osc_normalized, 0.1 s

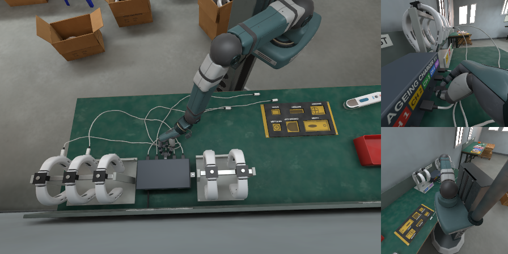R -33 -670 38, 40 -62 -67, -81 -58 5, 5, tips 16 33 124, 15 61 126, 7 45 63. Base. Camera 213 -713 989, -24 22 -94, 74 67 -3

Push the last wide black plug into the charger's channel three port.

[0.004, -0.005, 0.001, -0.006, -0.011, -0.005, 1.00, 0.000, 0.000, 0.000, 0.000, 0.000, 0.000, 0.000, 0.000, 0.000, 0.000, 0.000, 0.000]
